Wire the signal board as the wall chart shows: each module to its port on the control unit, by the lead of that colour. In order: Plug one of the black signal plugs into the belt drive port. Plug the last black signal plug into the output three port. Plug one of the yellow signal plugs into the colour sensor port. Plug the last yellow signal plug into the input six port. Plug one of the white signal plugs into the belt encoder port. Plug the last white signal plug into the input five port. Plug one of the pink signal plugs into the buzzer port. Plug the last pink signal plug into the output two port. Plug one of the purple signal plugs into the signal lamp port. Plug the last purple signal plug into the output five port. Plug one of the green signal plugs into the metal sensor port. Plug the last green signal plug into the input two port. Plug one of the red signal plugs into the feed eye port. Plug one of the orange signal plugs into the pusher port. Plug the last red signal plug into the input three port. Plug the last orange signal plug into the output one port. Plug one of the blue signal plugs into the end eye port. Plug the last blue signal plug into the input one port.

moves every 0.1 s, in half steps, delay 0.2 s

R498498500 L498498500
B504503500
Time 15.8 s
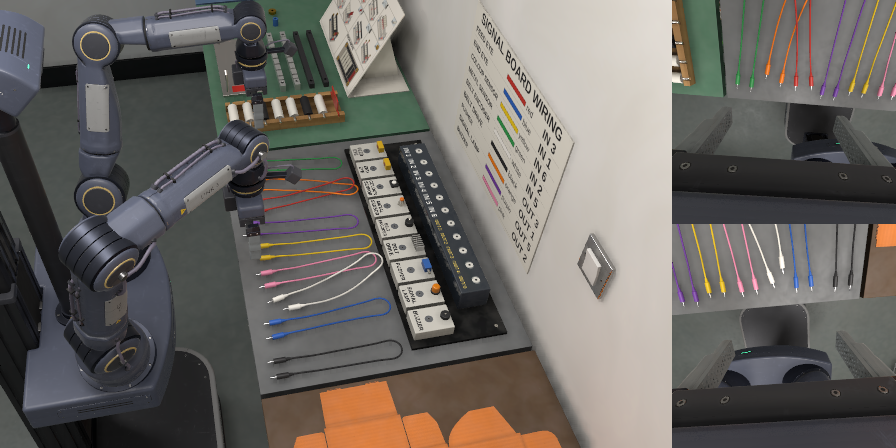C547 R469765486500600500521500402110e419710426 L463764582500600500521500402110e386712571

B513511499
B525521499
R503502505 B535530498
B539533498
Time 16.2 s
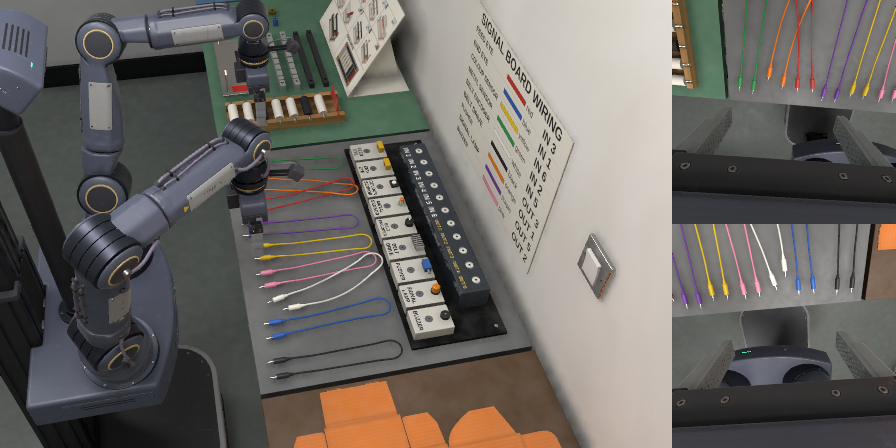C547 R471765489500600500521500402110e421710428 L466764585500600500521500402110e388712573

B538532498
B531526499
B521518499
hold
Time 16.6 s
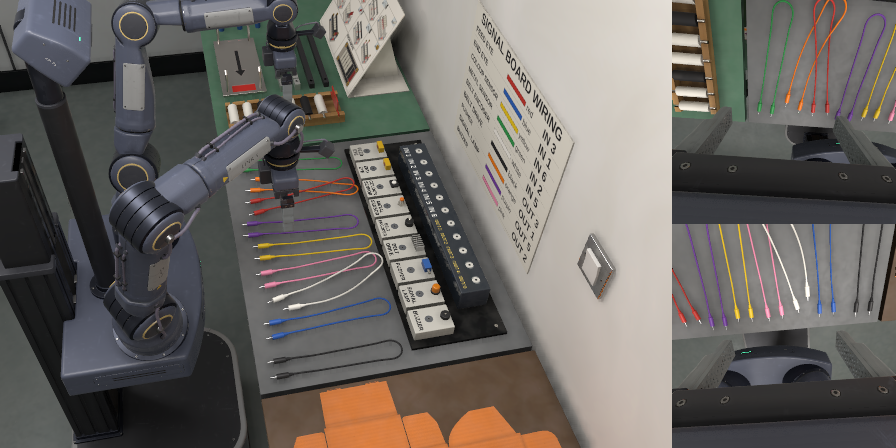C547 R485765506500600500521500402110e433710444 L480765603500600500521500402110e401712589

L495496493
hold
hold
hold
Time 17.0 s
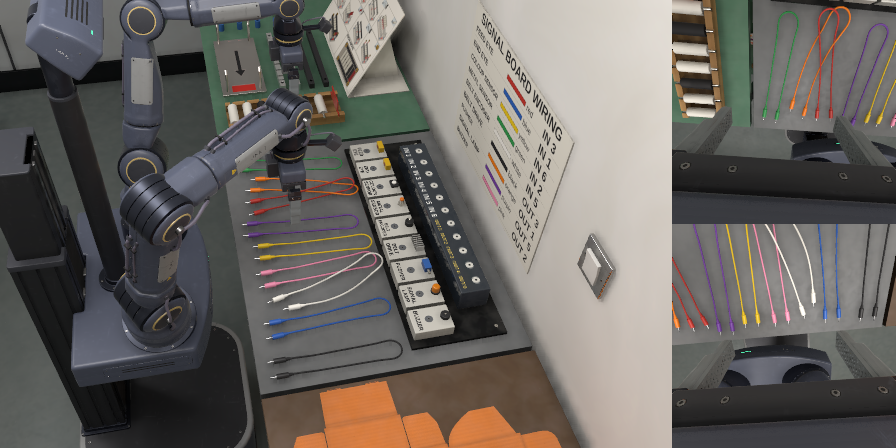C547 R487765509500600500521500402110e436710449 L482764605500600500520500402110e405712595

hold
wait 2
R498494500 L498494500
R498484500e502484500 L498484500e502484500
R498468500e502466500 L498468498e502466500
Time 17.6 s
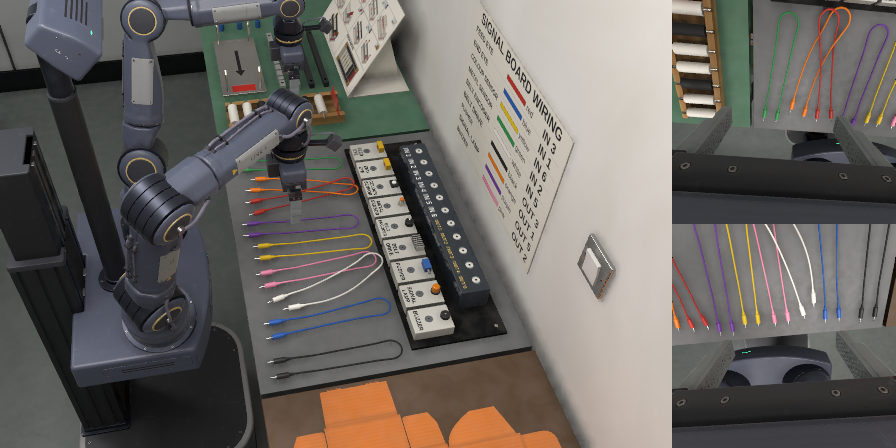C547 R487765509500600500521500402110e437710450 L483764606500600500521500402110e405712595

R498456498e500456500 L498454498e502456500
R498446498e500456502 L498446500e502456500
R498448500e500458502 L498448500e502458500
R498452500e502458500 L498452500e502458500
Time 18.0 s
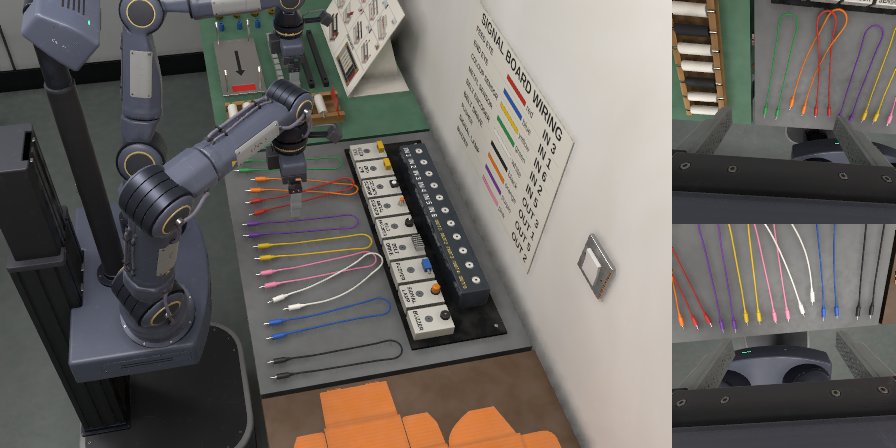C547 R487759509500600500521500402110e437704449 L483758606500600500521500402110e406706595

R498458498e502458500 L498458498e502458500
R498458498e500458500 L498458498e500456500
R496458499e500458500 L498458500e500458500
R496456499e500458500 L498456500e500458500
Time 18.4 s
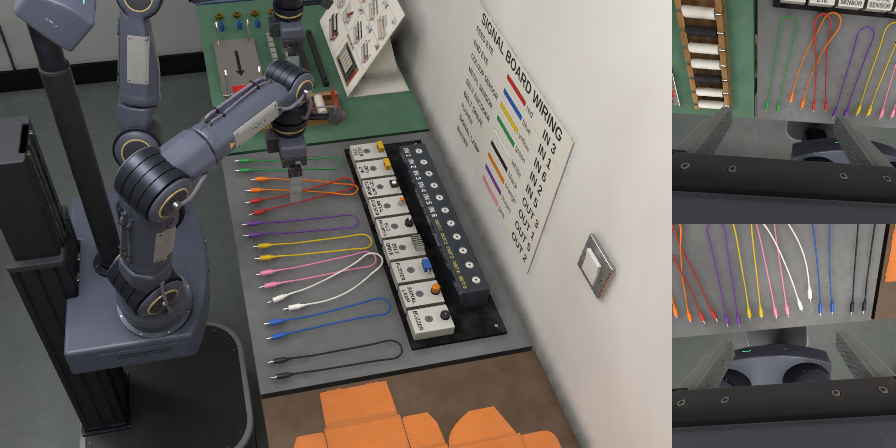C547 R487748509500600500520500402110e437695450 L483748606500600500521500402110e406697595

R498460500e500458500 L496460499e500458500
R498472498e500460500 L498472498e500460500
R498488498e500476500 L498486498e500476500
hold
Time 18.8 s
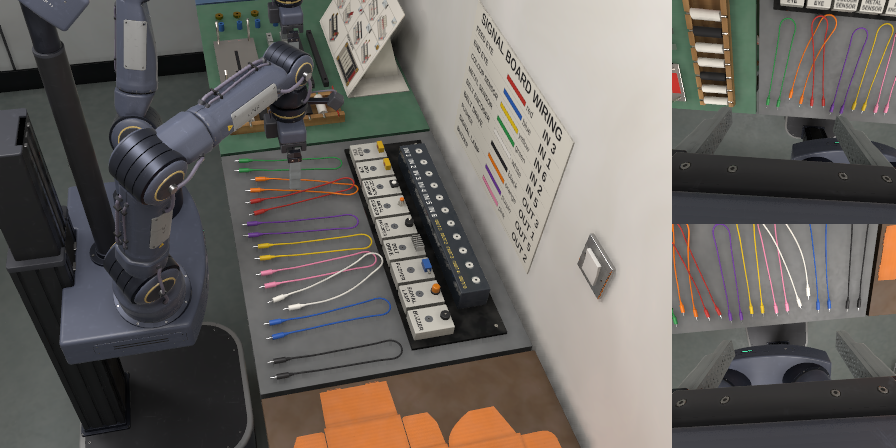C547 R487739509500600500521500402110e437685450 L483739606500600500521500402110e406688595

hold
hold
hold
R501516486499500506460
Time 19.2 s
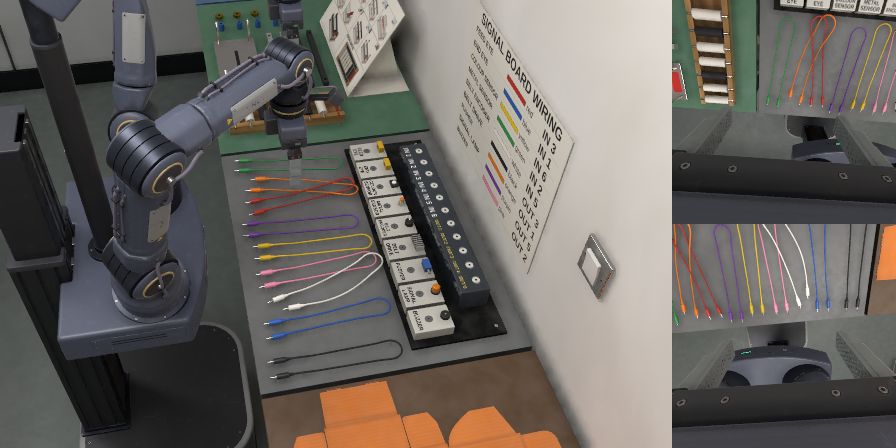C547 R487738509500600500521500402110e437682449 L483737606500600500521500402110e406685595

R508538471497500512460
R514562454496500518460
R517578440495500523500
R518584436495500525460
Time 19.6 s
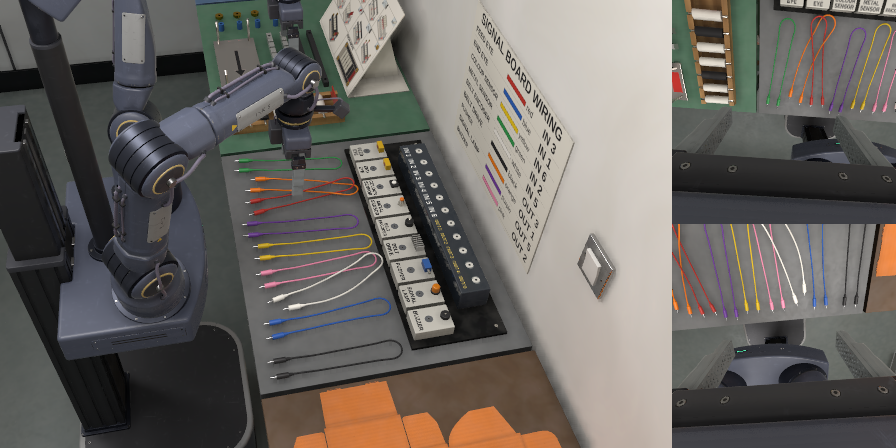C547 R489744505494600499521500402104e438683449 L483737606500600500521500402110e405685595

R518588436495500525460
R518588436495500525460
R516588436495500525469
R515586438495498523500
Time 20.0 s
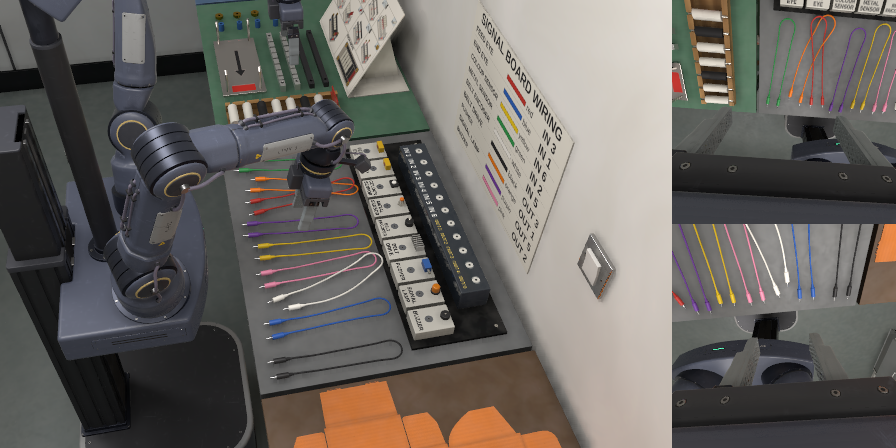C547 R493765490472596494521500402039e448685451 L483737606500600500521500402110e405685595

R513584439495498523500
R513588437495500525500
R513588439493500525500
R509590439493500525500
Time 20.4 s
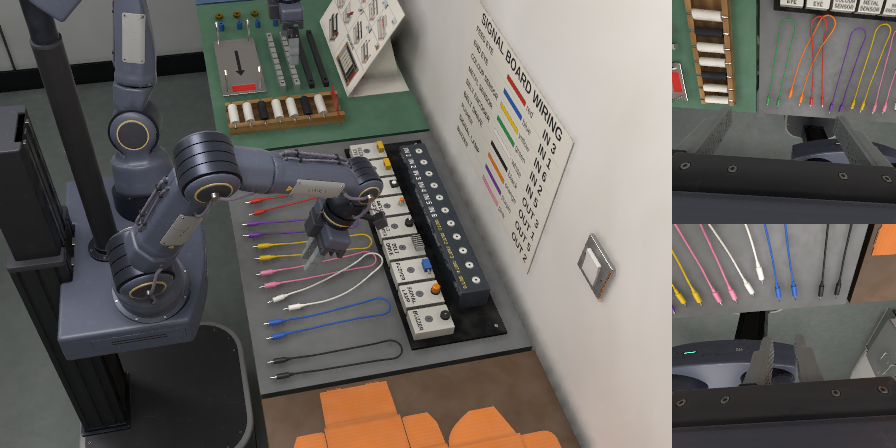C547 R496782479457590491522500402023e458690453 L483737606500600500521500402110e405685595

R504588442495500523500
R498590442495500523500
R491588447495498523500
R486570458496498518500
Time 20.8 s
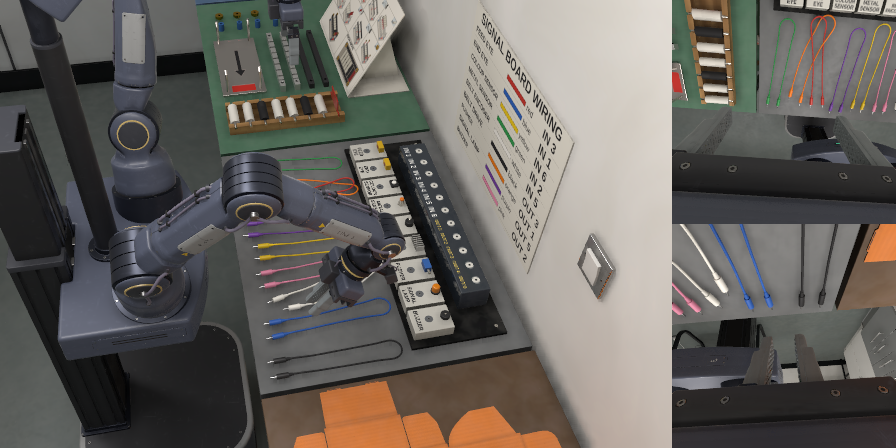C547 R498801466440579487521500402023e475702455 L483737606500600500521500402110e405685595

R485546474497500512500
R488522489497500505500
R495506497
hold
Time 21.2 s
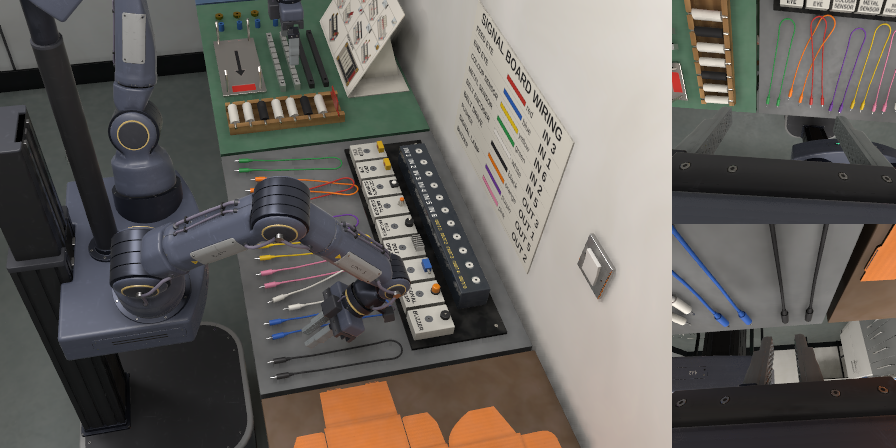C547 R496815458431571485522500402023e486714455 L483737606500600500521500402110e405684595

hold
hold
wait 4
R480506496
R461518492500498500500
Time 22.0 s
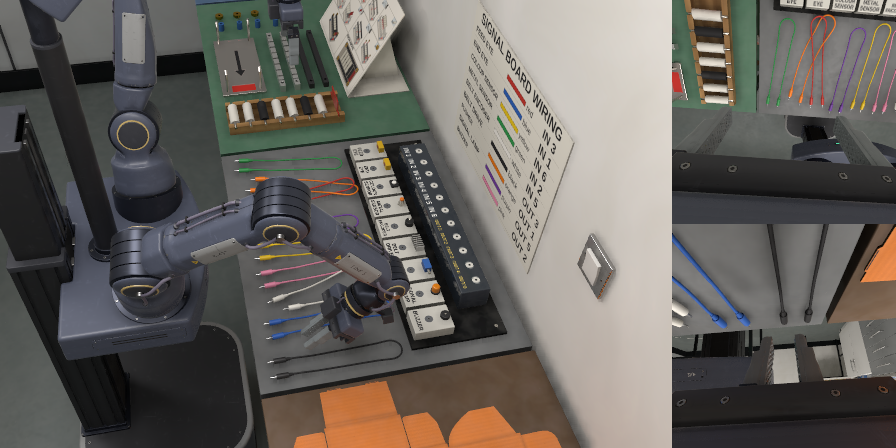C547 R496815458431571484522500402023e486715455 L483737606500600500521500402110e405684595

R445536488
R440550485502498500500
R453552488502498500500
R475542495500498498500
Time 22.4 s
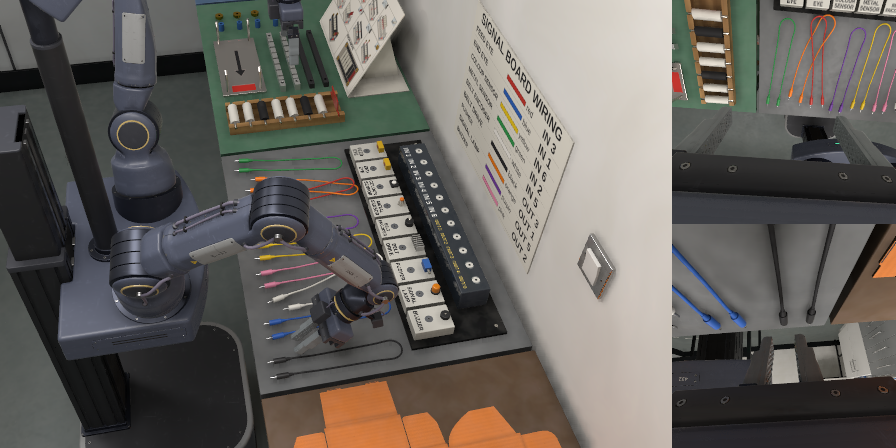C547 R489819457431571484523500403023e486714454 L483737606500600500521500402110e405684595

R490528498
R496514499
R498506500
hold
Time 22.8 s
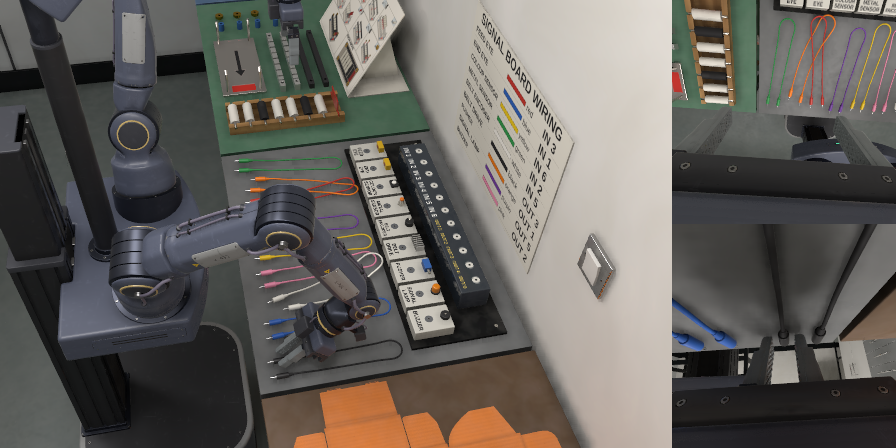C547 R482829455431571483524500403023e488718453 L483737606500600500521500402110e405685595

R498500500
hold
hold
R498498500
R498498500500500500478
hold
R498498500
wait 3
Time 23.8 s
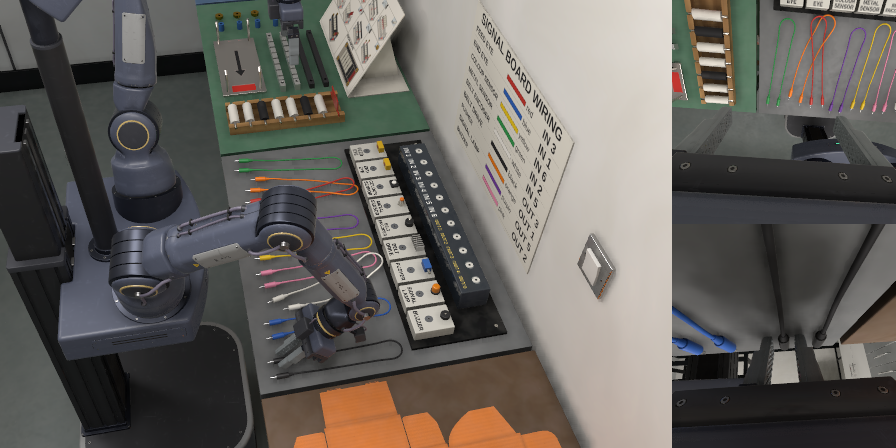C547 R482829455431571483524500403023e488718454 L483737606500600500521500402110e405685595

hold
hold
R503480503504498493500
R510460508507496485500
R520442521511492476500
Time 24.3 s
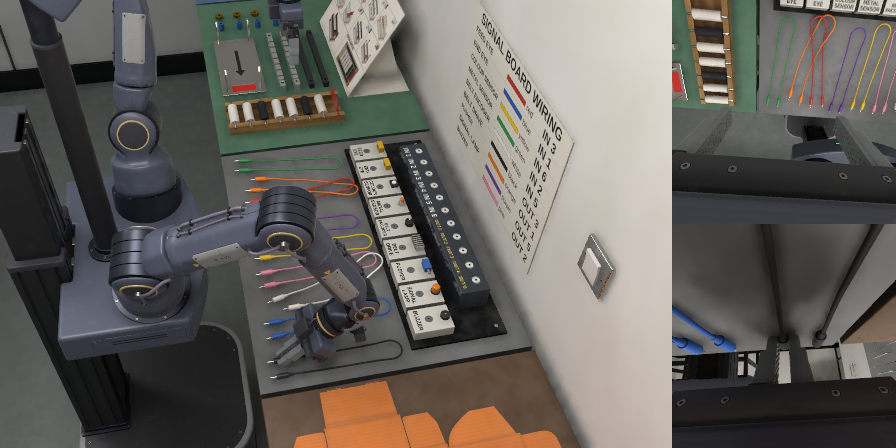C547 R482829455431571483524500403010e488718453 L483737606500600500521500402110e405685595

R528436531514490472500
R536436541516488471500
R542442550516486471500
R546452555516484471500
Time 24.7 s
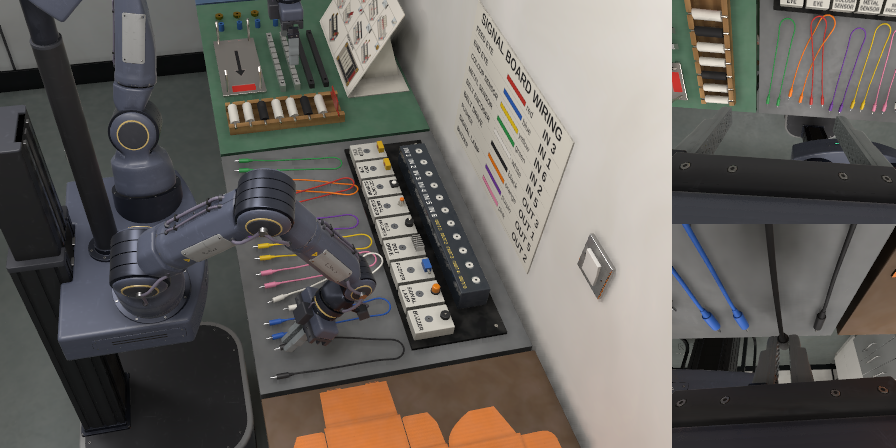C547 R487818459444582486529503404010e478706452 L483737606500600500521500402110e405684595

R546460555516484471500
R547466557518482471500
R547472559518482473500
R550474562518480471500
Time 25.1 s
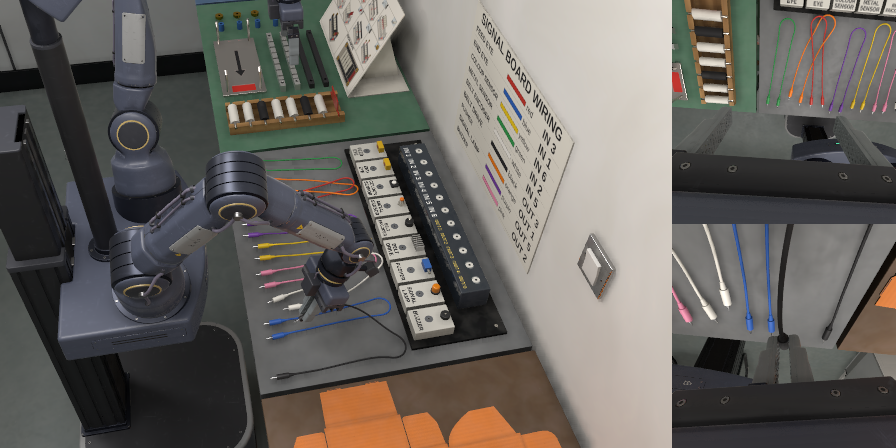C547 R497808471465593491541507409010e468697451 L483737606500600500521500402110e405685595

R549478560518480473500
R549480560520482474500
R549484560520482474500
R549488560520484476500
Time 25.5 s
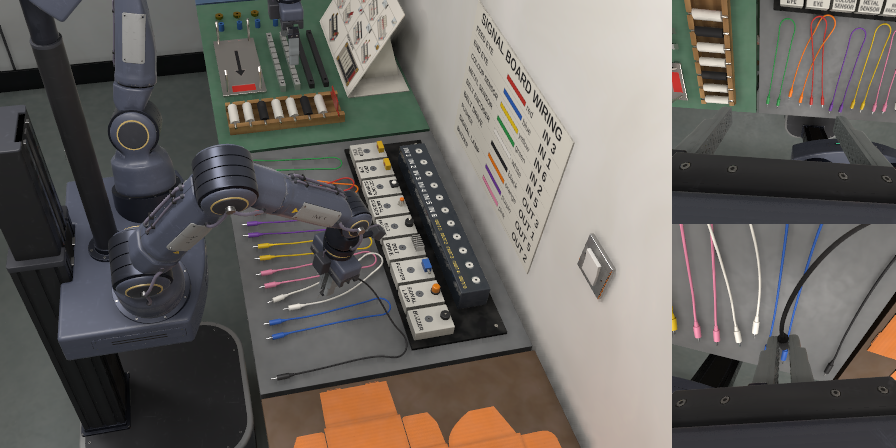C547 R507802483485599500556509417011e465694451 L483737606500600500521500402110e405685595

R552490562522484476500
R558490566524484472500
R558494566524488472500
R560500566524492472500
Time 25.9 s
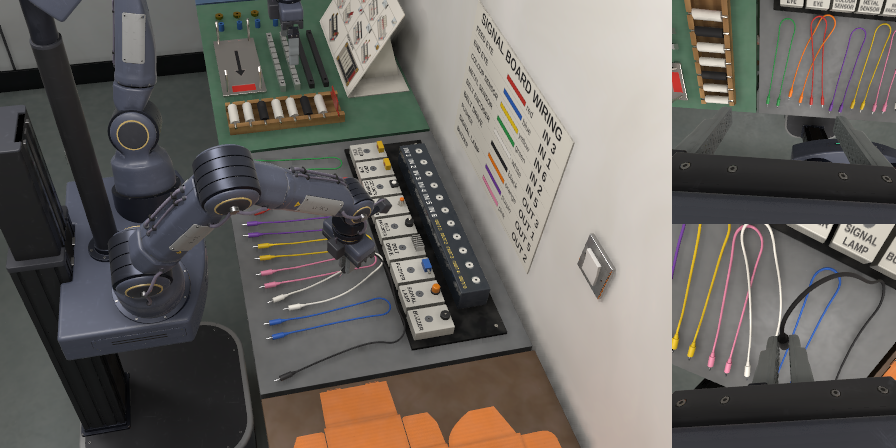C547 R519800497502599515567509427011e466695452 L483737606500600500521500402110e405685595

R561504566524496472500
R563508567525502471500
R562514562523508470500
R559522560521512470500
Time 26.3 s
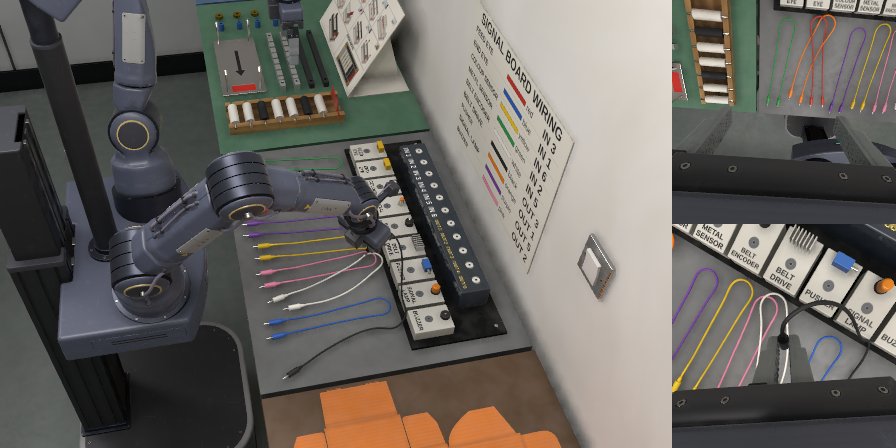C547 R532800512520592532574507433011e471699452 L483737606500600500521500402110e405685595

R554528553520516472500
R545534538518516475500
R535536526513516478500
R523530515507512485500
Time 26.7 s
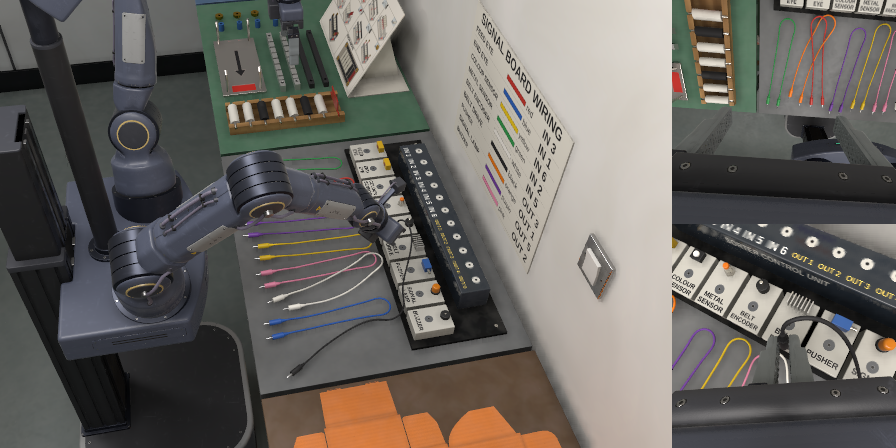C547 R545804525542580544570503428011e478704460 L483737606500600500521500402110e405684595

R511520506504508491500
R504508499
hold
hold
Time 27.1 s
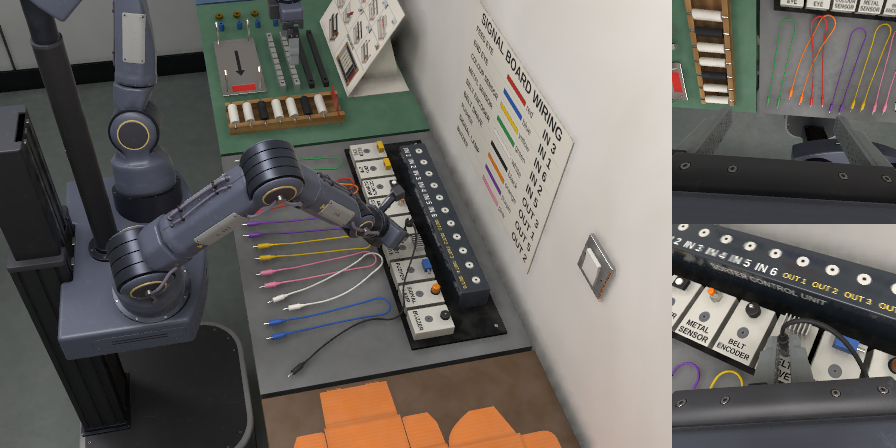C547 R551810529554571545564500423011e481708470 L483737606500600500521500402110e405684595

hold
hold
hold
R496502499
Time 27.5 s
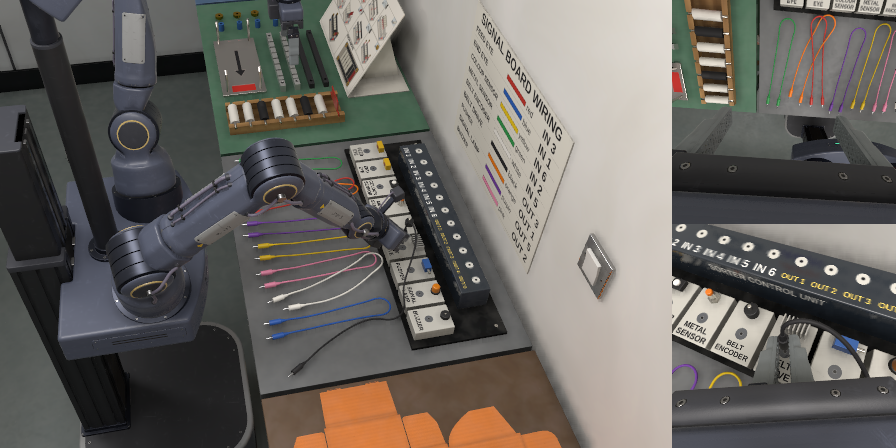C547 R551811529555571544563500423010e481708471 L483737606500600500521500402110e405684595

hold
hold
hold
R500512500
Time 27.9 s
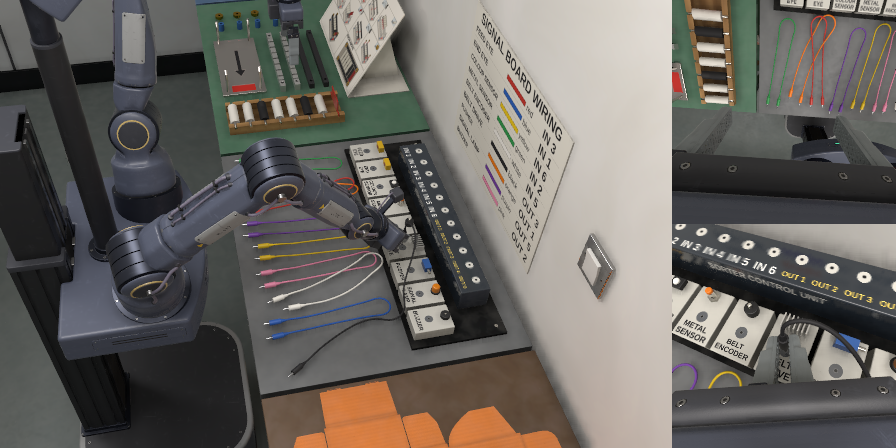C547 R551811529555571544563500423010e482708471 L483737606500600500521500402110e405684595

R502524500
R500526500502500498500
R498518500
R498508500
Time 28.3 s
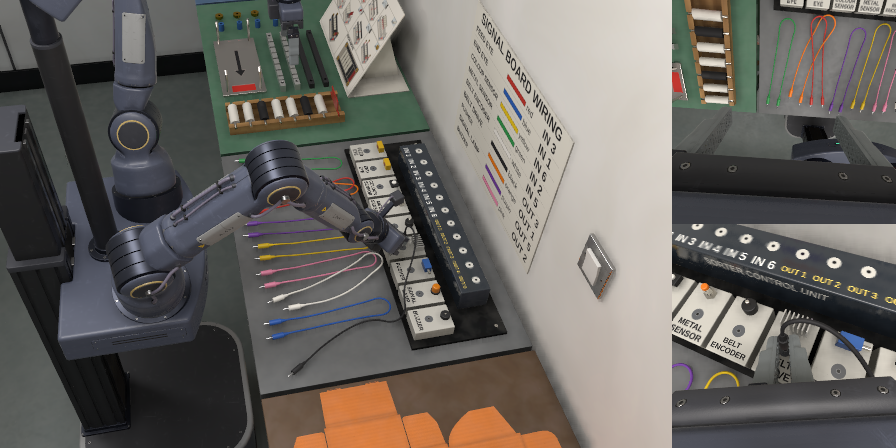C547 R551815529555571545563500423010e484711472 L483737606500600500521500402110e405684595

hold
hold
R498510500
R498520500
R500522500
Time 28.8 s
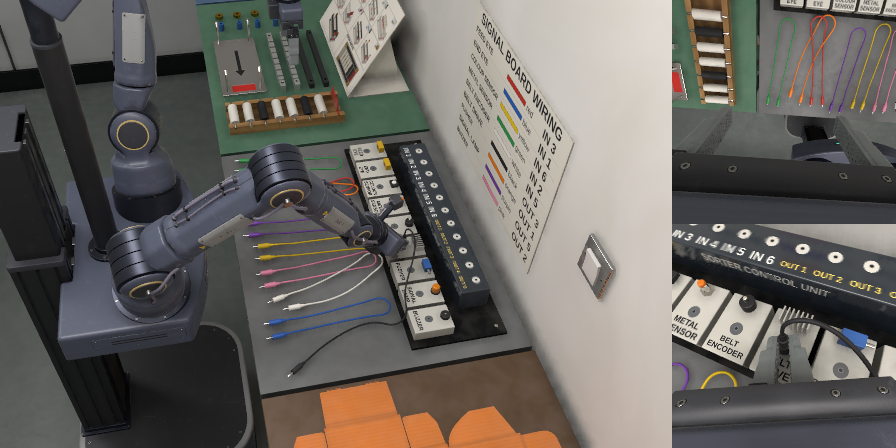C547 R551816529555570545563500423010e484711472 L483737606500600500521500402110e405684595

R500522500
R500518500
R498512500
R498506500
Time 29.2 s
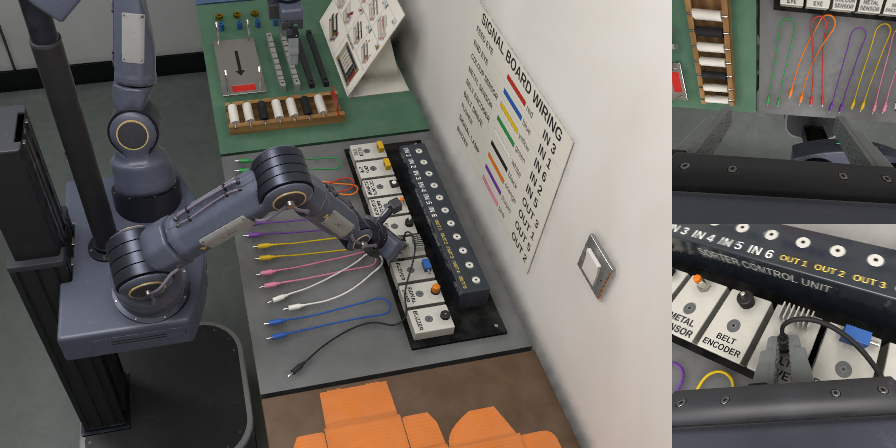C547 R551819529556570546563500423011e486713472 L483737606500600500521500402110e405684595

R498498500
R498496500
hold
hold
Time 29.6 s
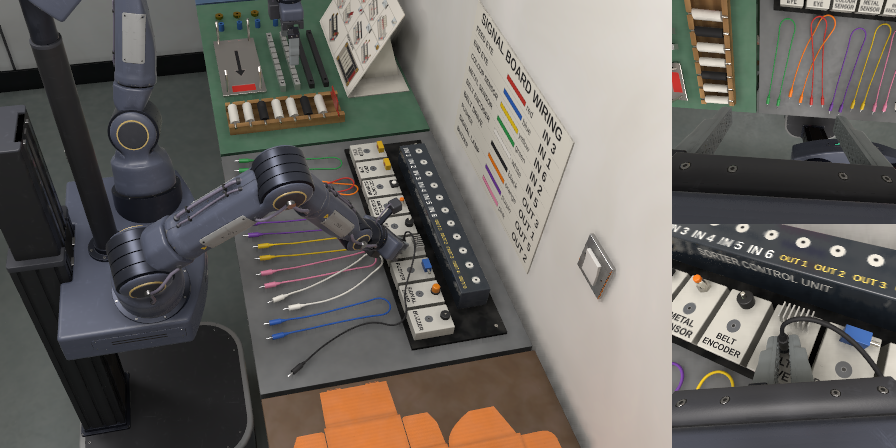C547 R551819529555570545563500423010e486713473 L483737606500600500521500402110e406685595

hold
R498498500
R498500500
R498508500
R498516500
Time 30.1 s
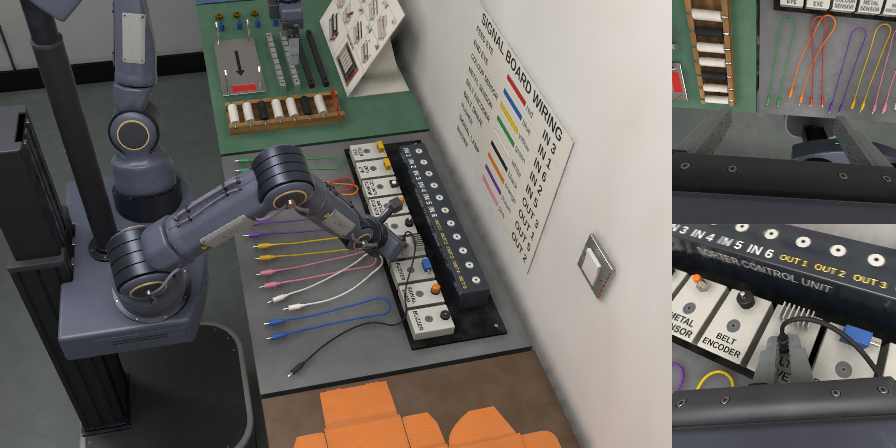C547 R551819529555570545563500422010e486713473 L483737606500600500521500402110e405685595

hold
hold
R498508500497500503500
R498500498
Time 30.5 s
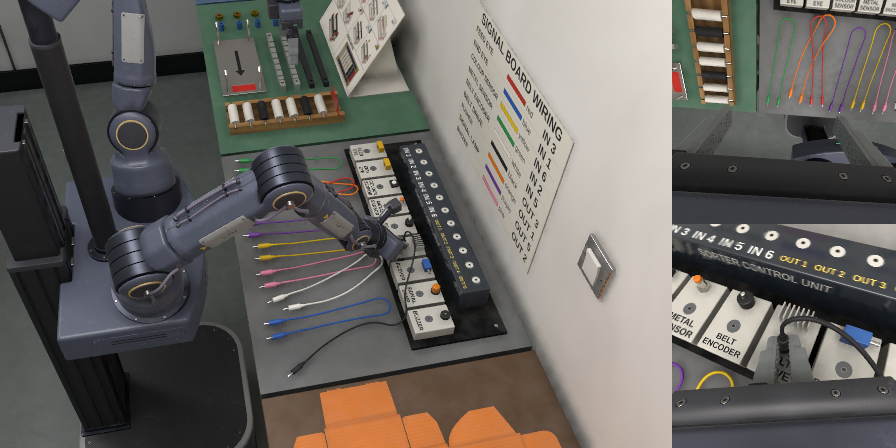C547 R551819529556569546563500422011e486713473 L483737606500600500521500402110e406684595

R498498500
hold
hold
hold
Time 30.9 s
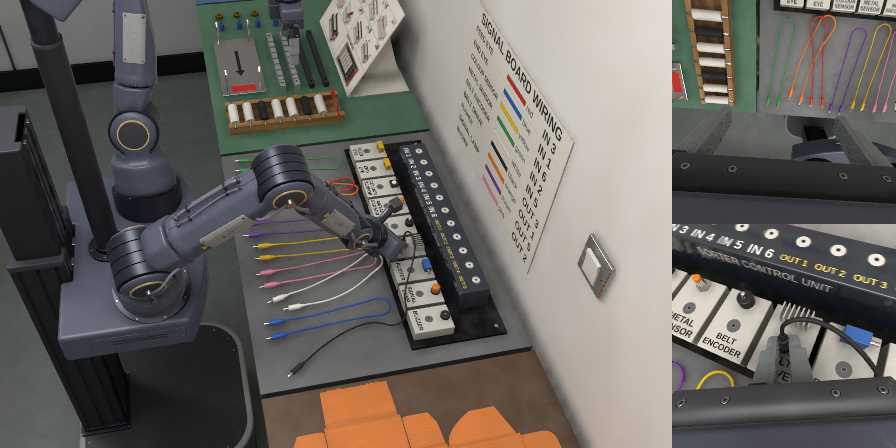C547 R551819529555571545563500422011e485713473 L483737606500600500521500402110e406685595

hold
hold
hold
R500496500
hold
hold
R500496500500500500515
R500496500500500498512
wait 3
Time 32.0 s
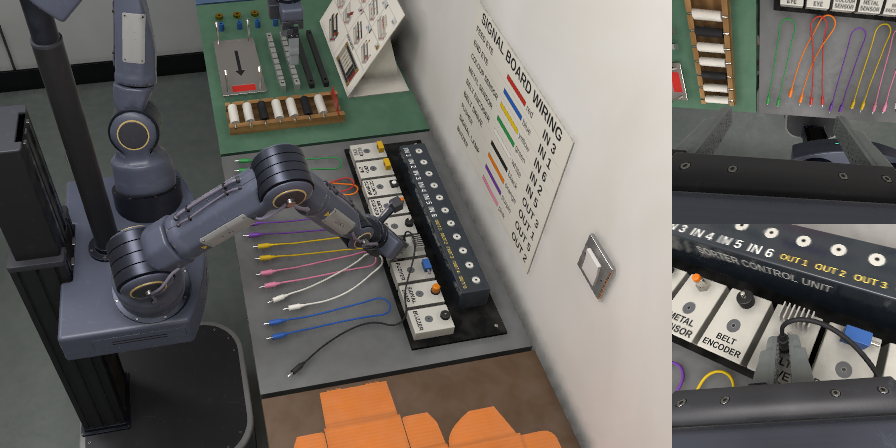C547 R551818529555571545563500423016e485713473 L483737606500600500521500402110e405684595

hold
R493496492497500503500
R484486486492500509500
R474472478486498516500
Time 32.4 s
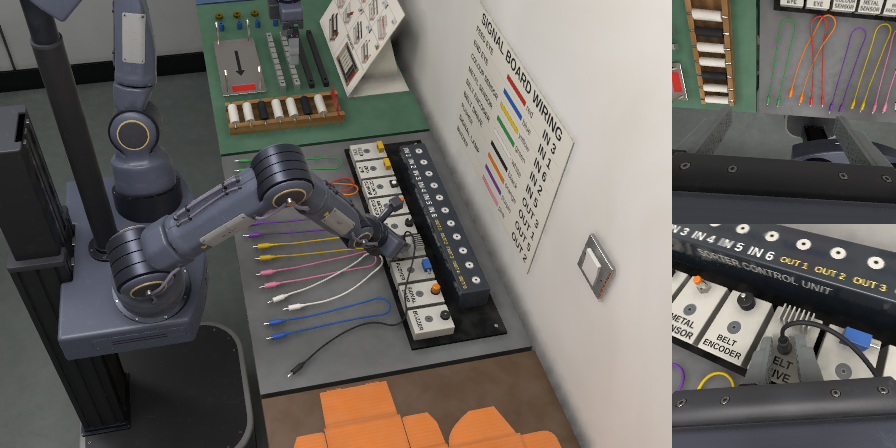C547 R551818529555571545563500423023e485712473 L483737606500600500521500402110e405684595

R462462465478498524500
R458460458474498527500
R456462456473496529500
R457468452473496529500
